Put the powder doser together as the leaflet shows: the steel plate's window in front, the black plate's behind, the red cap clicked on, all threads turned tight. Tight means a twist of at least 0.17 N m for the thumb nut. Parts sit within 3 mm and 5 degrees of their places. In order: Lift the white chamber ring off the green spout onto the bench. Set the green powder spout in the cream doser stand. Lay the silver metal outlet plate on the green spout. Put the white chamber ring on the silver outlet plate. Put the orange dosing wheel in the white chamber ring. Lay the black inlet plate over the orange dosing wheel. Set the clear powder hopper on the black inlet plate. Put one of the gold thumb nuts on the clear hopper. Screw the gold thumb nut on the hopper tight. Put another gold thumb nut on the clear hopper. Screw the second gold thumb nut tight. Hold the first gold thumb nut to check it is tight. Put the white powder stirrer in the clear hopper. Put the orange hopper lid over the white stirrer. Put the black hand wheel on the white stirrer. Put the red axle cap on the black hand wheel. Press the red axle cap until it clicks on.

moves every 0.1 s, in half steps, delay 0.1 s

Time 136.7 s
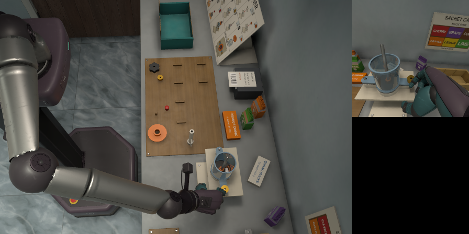C565 R538752302513586548597499475021t515520624i515569625m507543574r490540566l479539559e431660289

R561500509i500508501
R552500470i500506501
R531498450i500502500
R510494457i500499500
R500492479
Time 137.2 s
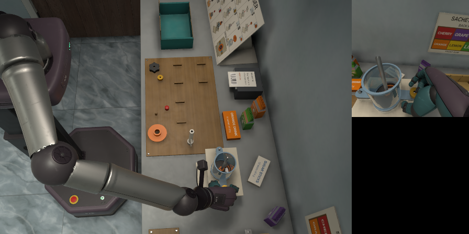C565 R548753302513586549597499476024t515520624i515575626m507543574r490540566l479539559e440663294

R497494499
hold
hold
hold
R478500478
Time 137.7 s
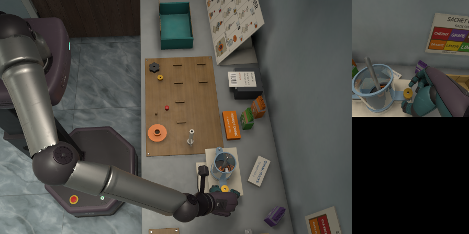C565 R549752299513586549597499476024t515520624i515573625m507543574r490540566l479539559e440664294

R456502461
R437502474
R435500515
R456498548
R484498560
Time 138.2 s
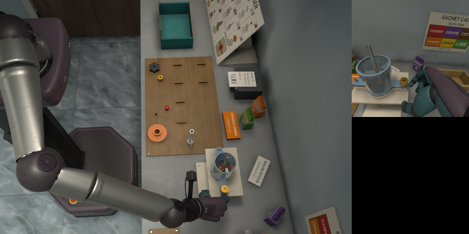C565 R539752297513586549597499476024t515520624i515573625m507543574r490540566l479539559e433663290

R512498556
R531500554
R550498534i500505501
R560500507i500507501
R550500471
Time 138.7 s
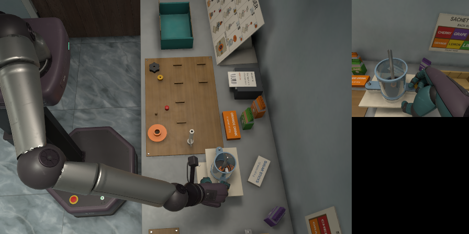C565 R542752306513586549597499476022t515520624i516570625m507543574r490540566l479539559e435660291

R526498445i500501500
R489496433i500499500e487526498
R458496436
R439498475
R437500518
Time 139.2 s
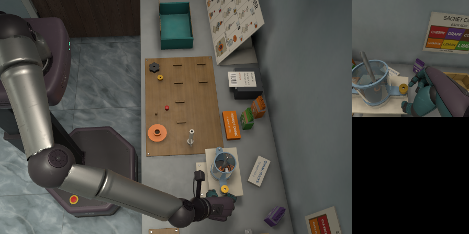C565 R544752295513586549597499476024t515520624i515573626m507543574r490540566l479539559e437665293

R457498550
R481500559
R510498557
R529498555
R550498534i500504500
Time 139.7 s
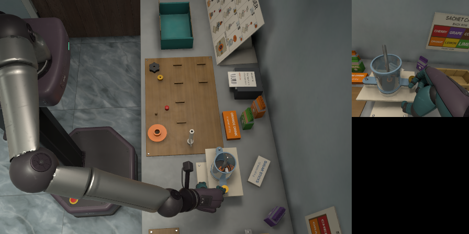C565 R538752303513586548597499476021t515520624i515568625m507543574r490540566l479539559e431661289

R561500506i499507500
R552500470i499503500
R526498445
R489496433i500499500
R458496439
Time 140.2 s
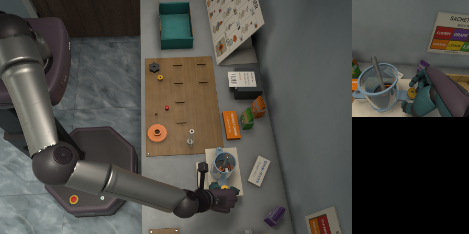C565 R548753302513586549597499476024t515520624i515574625m507543574r490540566l479539559e440663294

R437498474
R434498518
R454498548
R481498559
R513498557
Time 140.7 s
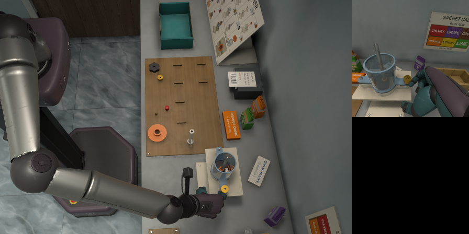C565 R538752299513586549597499476024t515520624i515573625m507543574r490540566l479539559e430662289

R532500551
R551500533i500503501
R561500506i500506501
R552498470i500505501
R531496450i500502500
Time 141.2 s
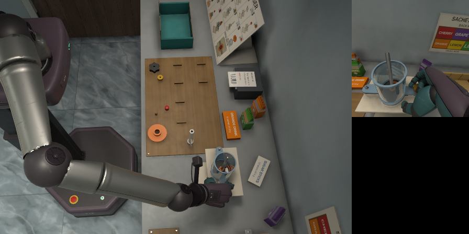C565 R546752306513586549597499476023t515520624i515573625m507543574r490540566l479539559e437661292

R510494457i500499500
R500494479
Ri500499500
hold
R498498504
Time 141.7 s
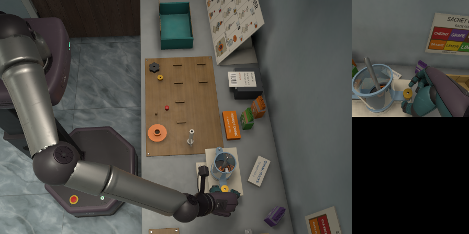C565 R549752299513586549597499476023t515520624i515573625m507543574r490540566l479539559e440664294

hold
hold
R477500476
R455502459
R437502474
R435500515
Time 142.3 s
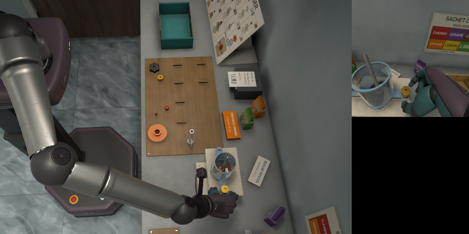C565 R547752298513586549597499476024t515520624i515573625m507543574r490540566l479539559e438664293

R456498548
R481498559e486486492
R512498556
R531498558
R551498535
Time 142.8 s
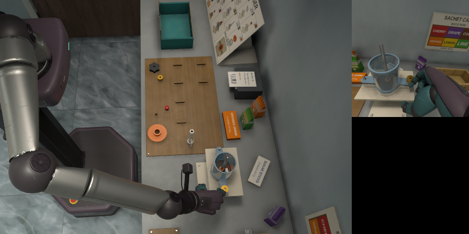C565 R538752300514587548597499475023t515520624i514572625m507543574r490540566l479539559e431660289

R561500509i500507501
R549500469i500503500
R525498444
R489498433i500499500
R458496439
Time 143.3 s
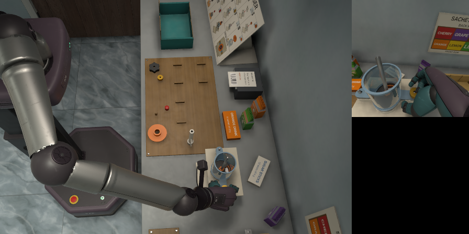C565 R548753302513586549597499476024t515520624i515574625m507543574r490540566l479539559e440663293

R437498474
R434498518
R455498549
R482498561
R513498557
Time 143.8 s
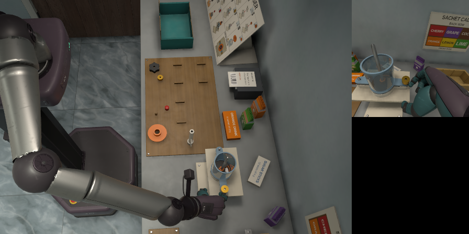C565 R538752298513586549597499476023t515520624i515573625m507543574r490540566l479539559e430662289

R531500549
R550500531i500504500
R560500504i499505500
R549498469i499504500
R531496450i500501500
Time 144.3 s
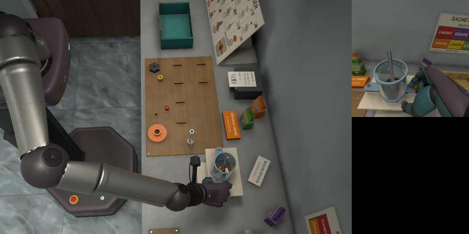C565 R545752306513586549597499476023t515520624i515573625m507543574r490540566l479539559e437661292

R510496457500502500500
R500498479500504500500
Ri500499500
hold
R498498504
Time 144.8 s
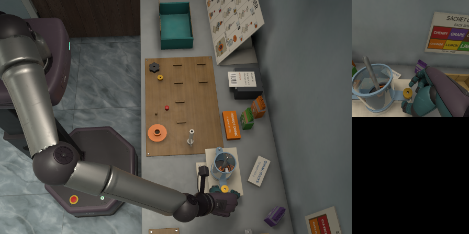C565 R549752299513586549597499475024t515520624i515574625m507543574r490540566l479539559e440664294

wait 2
R498498501
Rt500504500i500496500
hold
R499498503t500504500i500496500
Rt500504500i500496500
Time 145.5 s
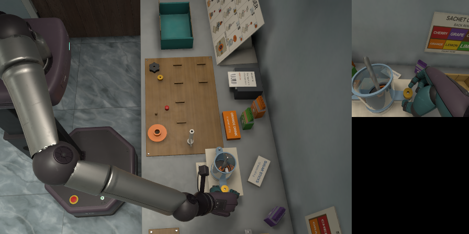C565 R549752299514586549597499475019t515523624i515570625m507543574r490540566l479539559e440664294

Ri500496500
Rt500503500i500496500
Rt500503500i500496500
Rt500504500i500496500
Rt500501500i500496500
Rt501511497i502489497m499500499r500500499l500500499
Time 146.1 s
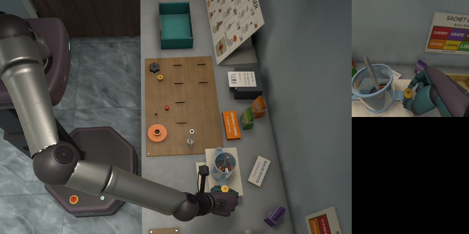C565 R549752299514586549597499475012t515527624i515565626m507543574r490540566l479539559e440664294

Rt502524492i504477491m500500497r500500497l500500497
Rt504534486i506468484
Rm500500497r500500497
Rt503526490i504475489m500500497r500500497l501501498
R497498499499502498500t502526490i504475489m500500497l501501498
R497498499499506498500t503530488i506472487m500500497r500500497l501501498
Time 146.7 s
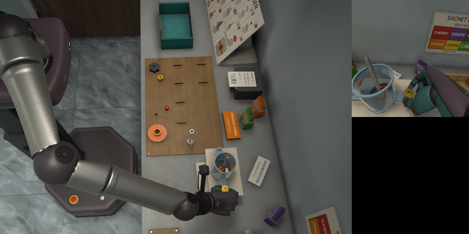C565 R549753300513586549597499475008t516530624i515562625m507544570r490540562l479540556e440664294

R496498498499514498500t503533486i506469485m500500497r500500497l500500498
R495498499500524500500m500500497l500500498
R495498499498532501500m500500497r500501497l500500498
R493496500498538501500m500500497l500501498
R493498500500542500500
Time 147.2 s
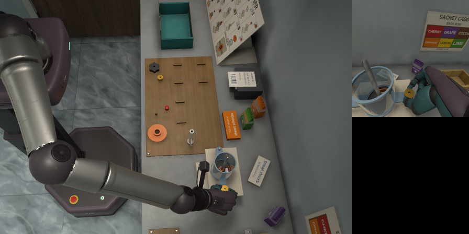C565 R549753300520586546592499461007t515531624i516562625m507544565r490541558l479541552e440660293

R493498500500544500500
R492498498500544500500t506531487m500501499r500501499
R493498500498542501500
R494498501498542501500t507528489i504471487
R494498501498542501500t508529488r499501499
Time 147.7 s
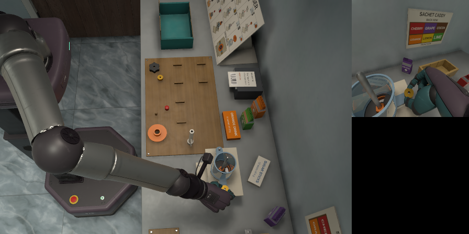C565 R549753300533586538576499435008t512531623i517562625m507545563r490542556l478541551e446648296

R494498501500542500500i505470486
R494498501500542500500t509531486i504468484
R495498503498542501500t510531486r500501500
R495500503498542501500t512531487i506469485
R495500503498540501500
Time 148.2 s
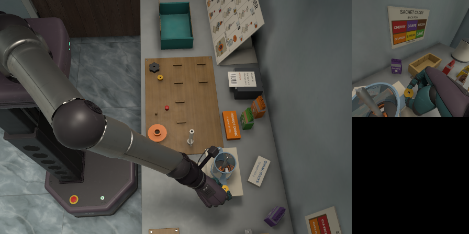C565 R549752300543586527553500415007t509532623i517562625m507545563r490543556l478541551e458638306

R494500501497528499500
Rt516531487
hold
R495500499500504500500t518530487
hold
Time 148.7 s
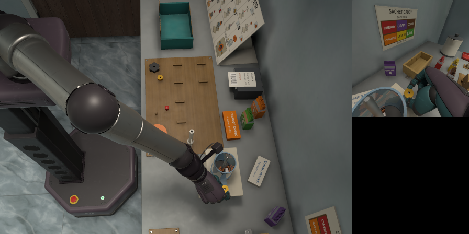C565 R548752300546587519540499408007t509532623i516563625m507545563r490543556l478541551e464635313

hold
Rt511532486i506473487
Rt508525491i504479491
Rt503509498i501492498
Rt500499500i500501500
R507498508t500497500i499503500
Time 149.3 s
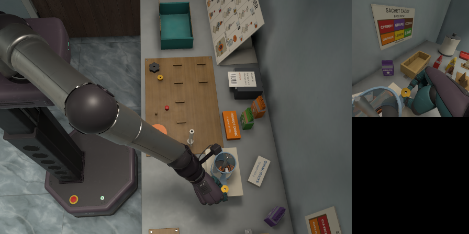C565 R547753299546587518539499408007t514531624i516560625m507545563r490543556l478541551e464635313

Rt501496500i500505500
Rt503492500i500509500m500499505r500498503l500499502
Rt504492500i500510500m500499504r500497504l500498505
R500498504500498500500i500506500m500498508r500498507l500499504
R495498503t501499500m500500506r500500504
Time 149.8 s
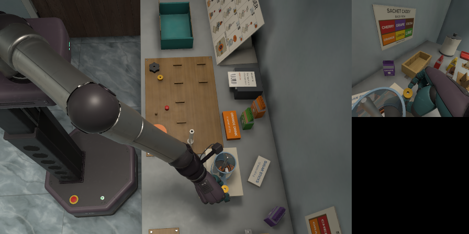C565 R548753300547587519539499408020t515522624i515570625m507544566r490541559l478540553e465635313

R476500502t500501501m499500506r500500503l501500502
R454506508t499502501r500500502
R426510524500496500500m500500502r500500502l500500502
R409514546500494500500r500500502l500500502
R401514569500490500500r500500502
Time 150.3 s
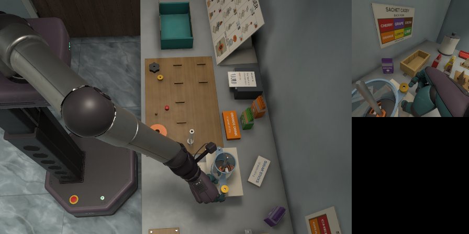C565 R542754301546587519540499408021t515522625i515572625m506543573r490540564l479540557e462634310

R405516588502488499500
R413516601502486499500l501500501
R420516609502486499500t500499500i500501501
R427516614500486500500l500499501
R433514615500486500500
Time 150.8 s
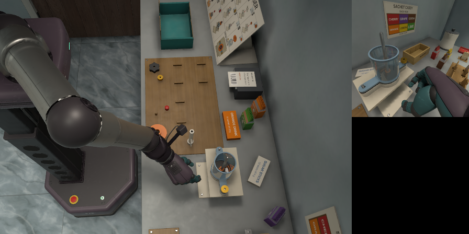C565 R523757319545587523547499412021t515522625i515572625m507543574r490540566l479540559e456635305

R438516617500486500500
R441516618500484500500e526542517
R445516620500484500500
R446516622500486500500l501500500
R450516624502486499500
